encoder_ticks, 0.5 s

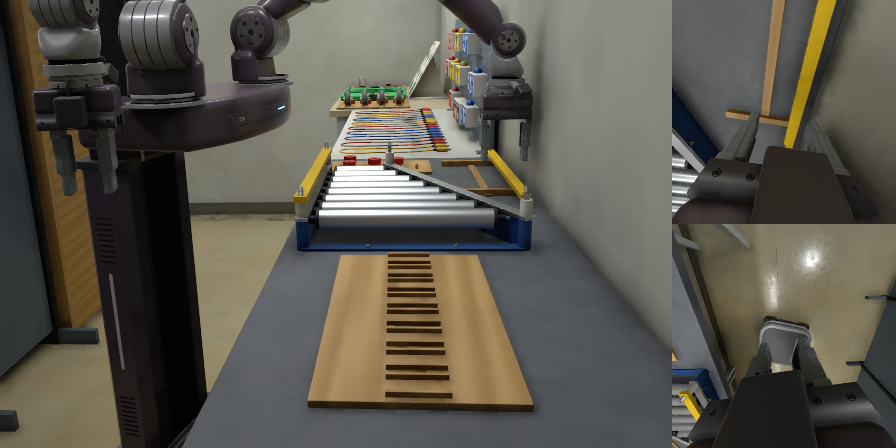R joints 81 -2 36 121 0 25 -14, 102 -445 147, 0 0 -100, -92 -40 0, 40. L joints 4 50 19 63 0 48 99, 568 226 77, 0 0 -100, 97 24 0, 67. Torso joints 707. Base. Camera 673 -1123 325, -32 91 -28, 95 32 -3
2969,2024,2461,3420,2049,2336,1885,40,2098,2621,2261,2761,2052,2594,3178,67,707,0,0,2048

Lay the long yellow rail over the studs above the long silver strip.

2967,2024,2461,3420,2049,2336,1887,40,2210,2611,2290,2791,2052,2547,3064,67,707,0,0,2048
